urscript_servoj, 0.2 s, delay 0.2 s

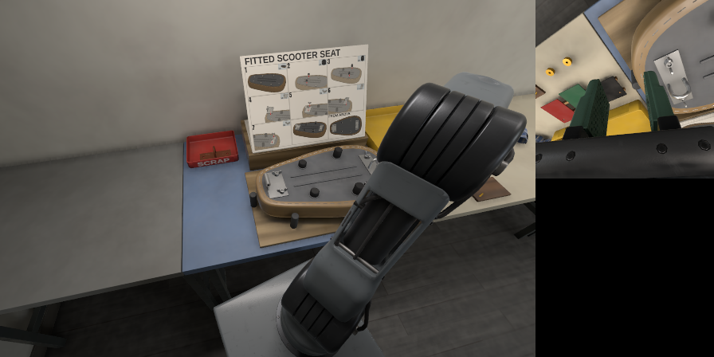R joints 69 16 97 0 67 143, 218 -415 192, 0 1 -100, 54 84 1, 39. Torso joints 456. Base. Camera 9 133 647, 58 -28 -77, -43 -90 0
servoj([1.2101, 0.2781, 1.6975, 0.0067, 1.1697, 2.4937])
rq_move(148)
set_torso([0.456])
set_base([0.000, 0.000, 0.0000])

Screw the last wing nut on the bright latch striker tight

servoj([1.2850, 0.2920, 1.6455, -0.0005, 1.2084, 2.5006])
rq_move(90)
set_base([0.000, 0.000, 0.0004])
